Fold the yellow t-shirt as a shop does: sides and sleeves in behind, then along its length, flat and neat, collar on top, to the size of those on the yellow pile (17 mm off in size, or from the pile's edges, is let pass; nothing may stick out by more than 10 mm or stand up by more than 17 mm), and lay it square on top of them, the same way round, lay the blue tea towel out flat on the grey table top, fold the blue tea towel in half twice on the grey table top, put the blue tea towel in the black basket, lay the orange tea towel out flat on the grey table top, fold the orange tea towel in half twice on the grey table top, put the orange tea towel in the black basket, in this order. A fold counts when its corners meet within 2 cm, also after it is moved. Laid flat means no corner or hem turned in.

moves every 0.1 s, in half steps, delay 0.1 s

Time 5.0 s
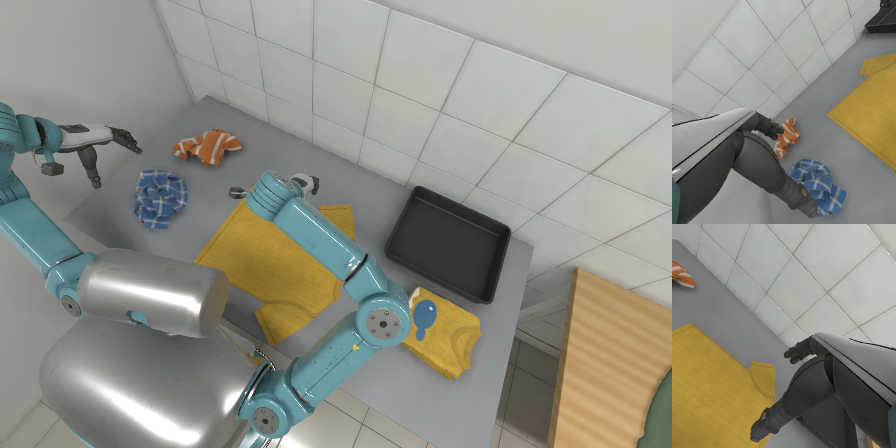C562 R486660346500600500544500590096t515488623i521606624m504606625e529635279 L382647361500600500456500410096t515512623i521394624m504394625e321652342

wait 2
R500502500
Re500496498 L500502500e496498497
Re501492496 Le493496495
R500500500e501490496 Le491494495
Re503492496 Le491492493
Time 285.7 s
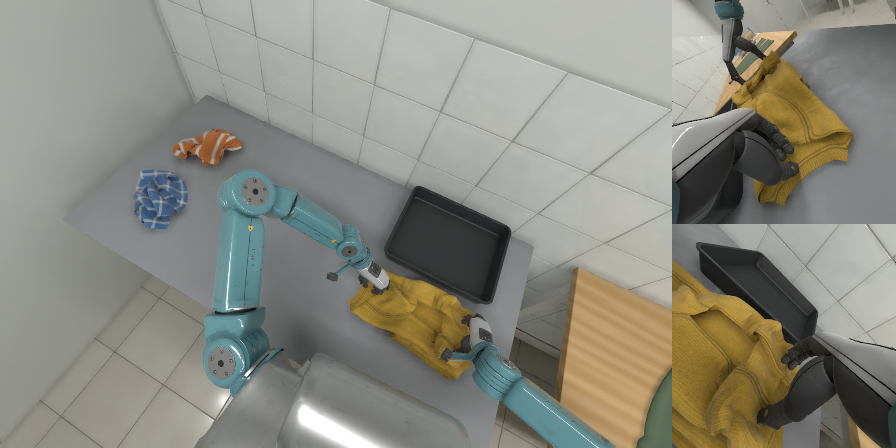C562 R599711280500600500549500587075t515502625i521592625m504592625e630642202 L540723316500600500409500541013t515467624i521440625m504439626e462632334

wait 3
R500502500
R500504500
hold
R500504500
hold
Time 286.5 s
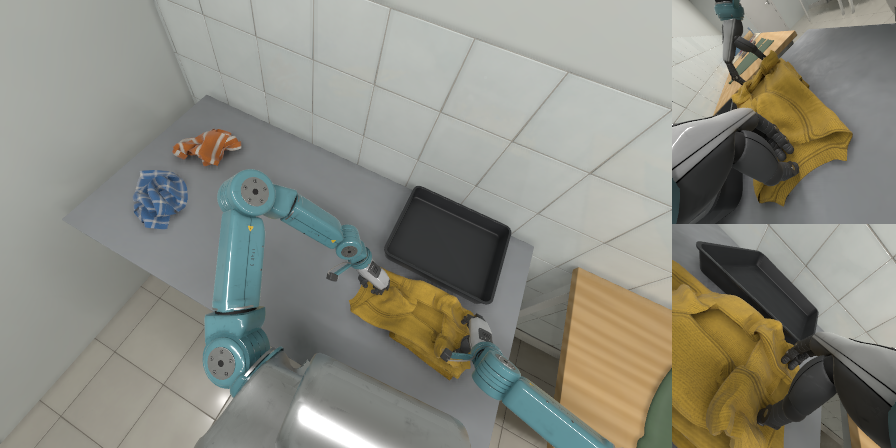C562 R599712280500600500549500587075t515502625i521592625m504592625e630642202 L540723316500600500409500541013t515467624i521440625m504439626e462632334

R500504500
hold
R500504500
hold
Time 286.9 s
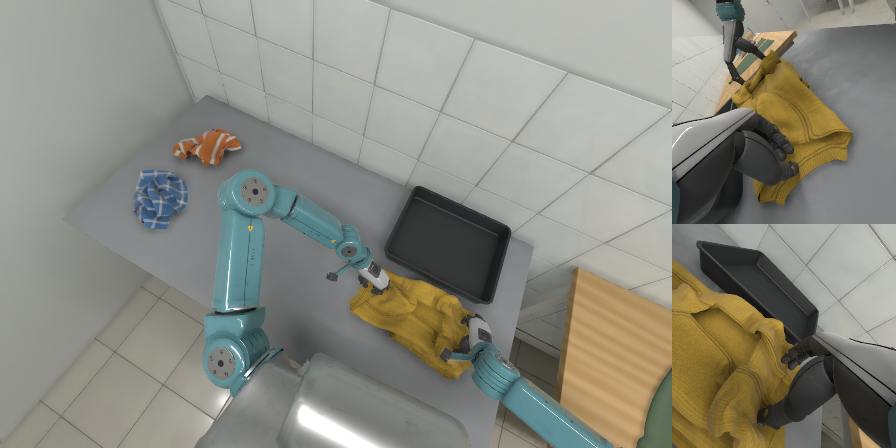C562 R599712280500600500549500587075t515502625i521592625m504592625e630643202 L540723316500600500409500541013t515467624i521440625m504439626e462632334

Rt501501499i499500500
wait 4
Rt500499501 L500502500
L500504500
L500504500
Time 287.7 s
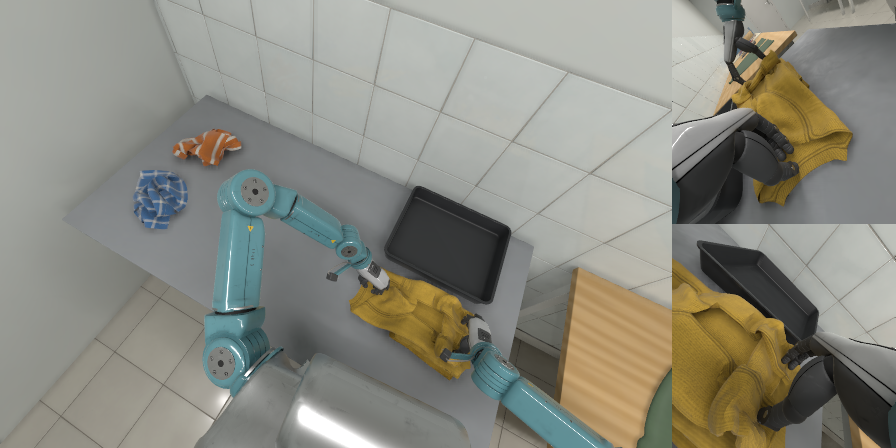C562 R599712280500600500549500587075t516502624i521592625m504592625e630643202 L540723316500600500409500541013t515467624i521440625m504439626e462632334

Rt499500500
Ri501500500
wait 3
L502504500
R500504500
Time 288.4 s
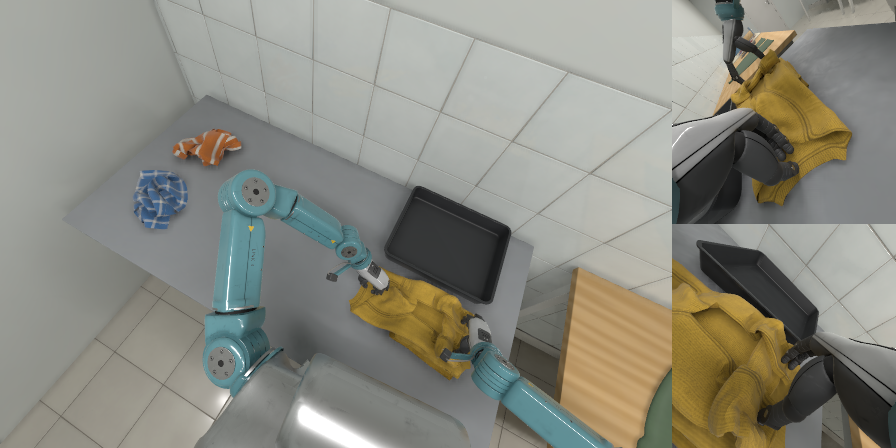C562 R599712280500600500549500587075t515502624i522592625m504592625e630643202 L540723316500600500409500541013t515467624i521440625m504439626e462632334

Ri499500500 L500504500
Lm500499500
hold
Rt500499500 L500502500
hold
Li500499500
hold
L498502502
L493502503
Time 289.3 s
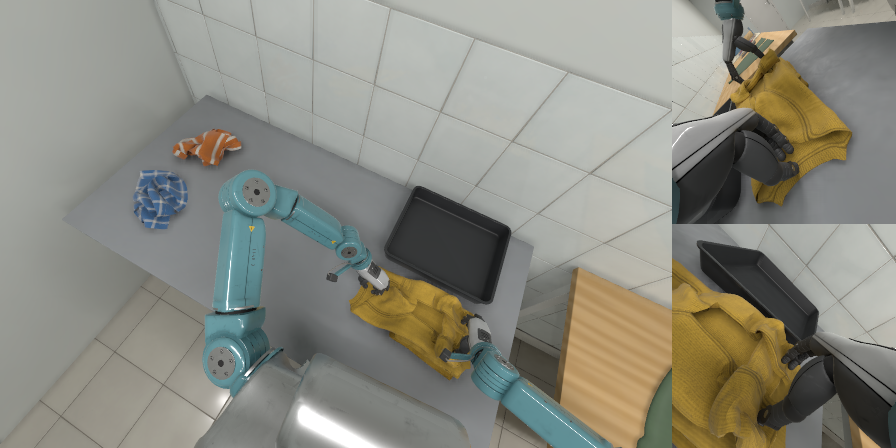C562 R599713280500600500549500587075t515501624i521592625m504592625e630643202 L540724316500600500409500541013t515467624i521439625m504440625e462633334

Ri500499501 L487502506m501499500
L482502510
L478502511
Rt501500501 L478502513e467518503
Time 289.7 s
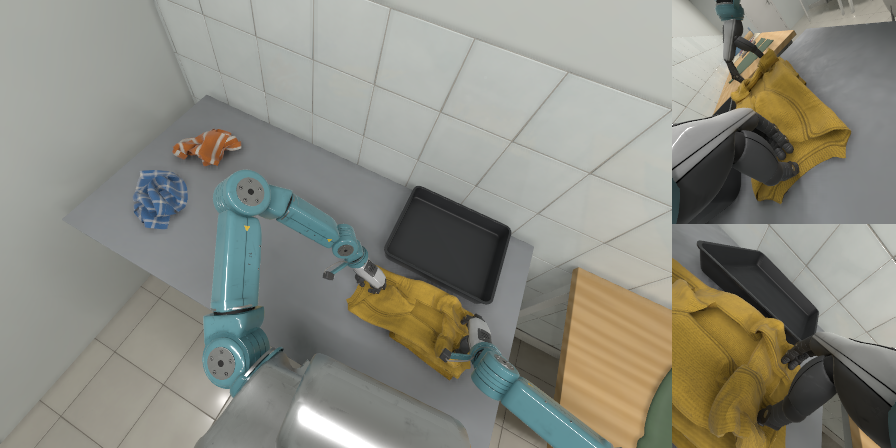C562 R599712280500600500549500587075t515501624i521592626m504592625e630643202 L538724317500600500409500541014t515467624i521439625m505439625e459633334

L478502513t500499500m499499500e459522504
Rt501500500i500500499 L476502515t501495499i500503499m499501500
Rt500504500m500498500 L476502513t501491497i500506498m500503499
Rt500514500i500494501m500495500 L478502513t501490497i499507498e468516499
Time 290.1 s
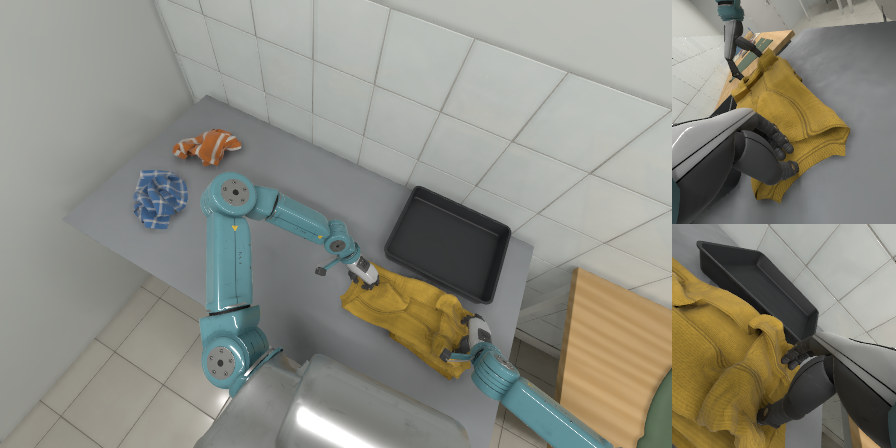C562 R599712280500600500549500587075t515502625i521591626m504592625e630643202 L533724320500600500409500541013t515466624i521439625m504438625e452637335

Rt501523499i500487501m500491499 L478500513t501494498e468520499
Rt500516499i500489500m500493499 L478500513i500501500e468522495
R500504498t500507499m500494500 L480500513t500500501e470518496
Rt500502499i500493499m500493500 L480500511t500502501e472518496
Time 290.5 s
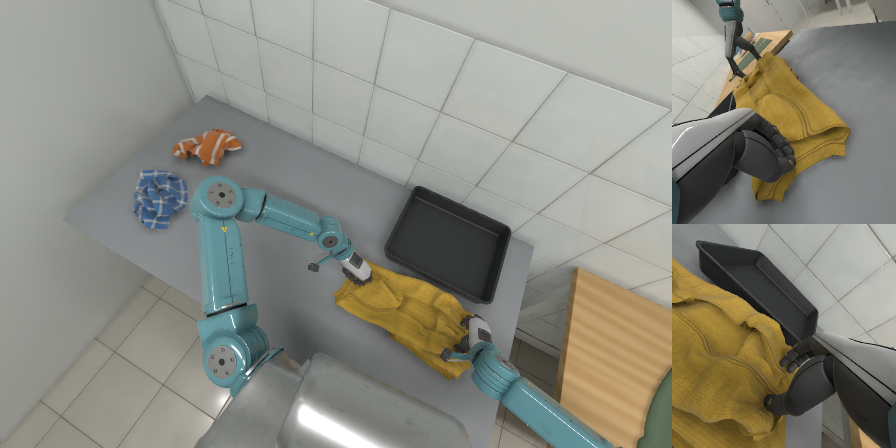C562 R599712280500600500549500587048t516520624i521584626m504584625e630643202 L527724323500600500409500541000t516458621i521445624m505441624e445641334

Ri500495499m500493500 L485500508t499503502i500498501e476516496
Rt500499500 L493502505t499509502i500495502m499498501e486512498
Ri500496500m500497500 L497498504e494506499
Rt499499500 Li500496501
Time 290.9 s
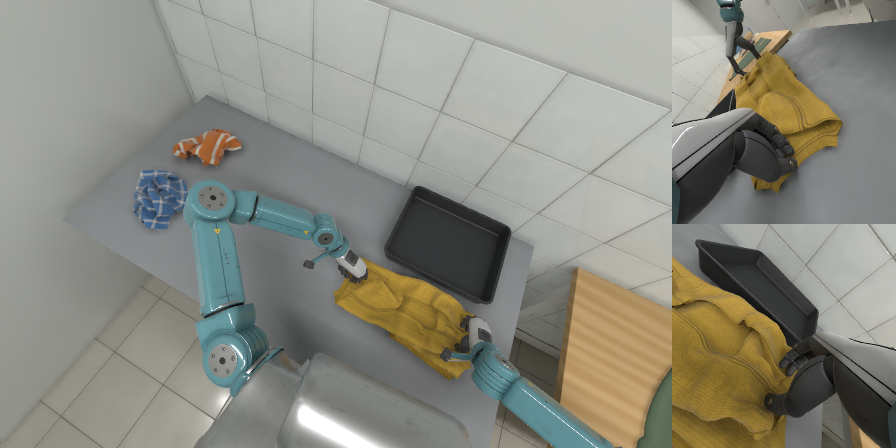C562 R599713280500600500549500587043t516520624i521580625m504577625e630643202 L525724325500600500409500541007t515463624i521442625m504440624e440644333

Rt499499500
hold
Rt500499500
Rt500499500 Lt500502500i500498500m500498500
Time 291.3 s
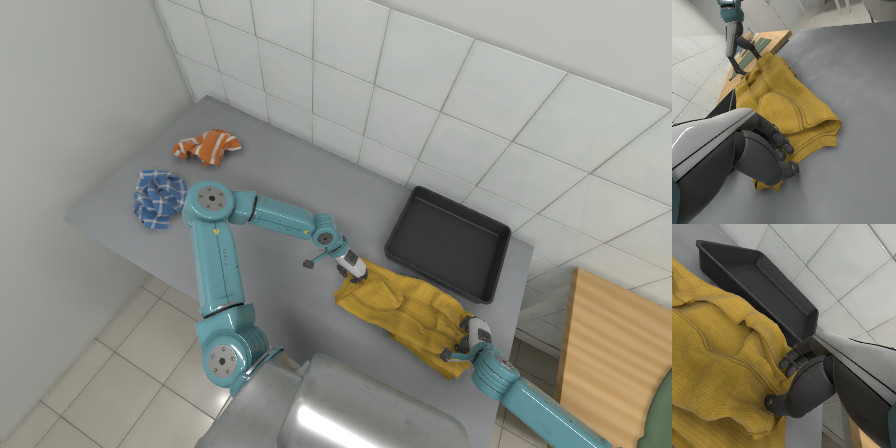C562 R599713280500600500549500587043t515520624i521579625m504576625e630643202 L524724325500600500409500541013t515467624i521439625m504439625e440644333

Rt500493501i500503501m500505501 L502498500t500507500i500493500m500493500
Rt500481502i500512502m500518502 L502492500
Rt500474501i500523500m500527501 L502480502500502500500e490508499
Rt500474497i500526497m500526499 L503470505e486514496
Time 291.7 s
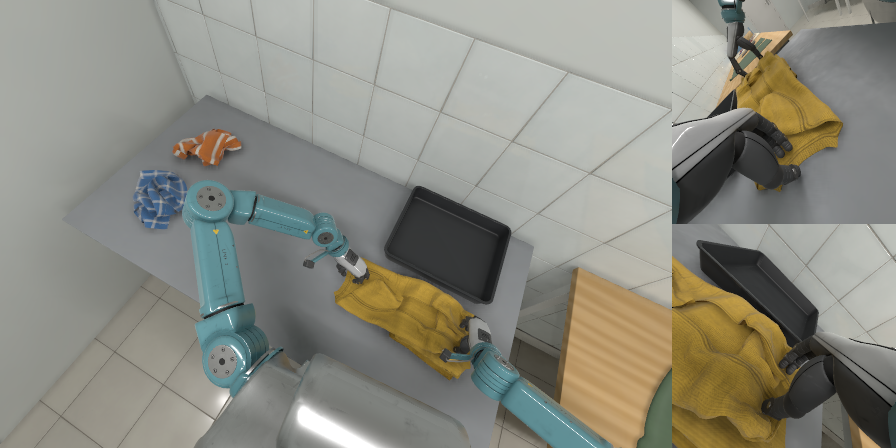C562 R599712280500600500549500587062t515508626i521584627m504586627e630643202 L525722324500600500409500541025t515473624i521433625m504433625e440644333

Rt500480495i501522495m500518498 L507470509500502500500e492512499
Rt500485495i501515494m500510498 L511474510500502500500e504500501
Rt500495499i501510496m500502500 L516486513e511506506
Rm500499500 L524486518500502500500e521500507
